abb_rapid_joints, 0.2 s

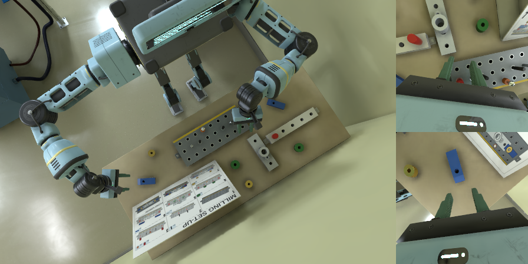R joints 64 91 -43 100 -71 69 -52, 443 -489 49, 23 36 -91, 84 -54 0, 46. L joints 105 29 -73 114 -118 89 56, 515 59 99, 42 -18 -89, -41 -91 0, 38. Torso joints 412. Base. Camera 558 -179 1199, -12 6 -99, 52 86 -2
T_ROB_R: MoveAbsJ [64.4,90.7,-43.3,100.1,-70.8,68.8,-52.0], vmax, fine, tool0;
T_ROB_R: g_MoveTo 45.5;
T_ROB_L: MoveAbsJ [104.8,29.2,-73.5,114.3,-117.7,89.4,56.2], vmax, fine, tool0;
T_ROB_L: g_MoveTo 37.9;
Set_torso [412.2];
Set_base [0.0,0.0,0.0];

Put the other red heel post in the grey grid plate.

T_ROB_R: MoveAbsJ [64.4,90.7,-43.3,100.1,-70.8,68.8,-51.9], vmax, fine, tool0;
T_ROB_L: MoveAbsJ [103.9,34.0,-72.3,111.7,-118.5,88.2,55.0], vmax, fine, tool0;
Set_base [0.1,0.1,0.0];
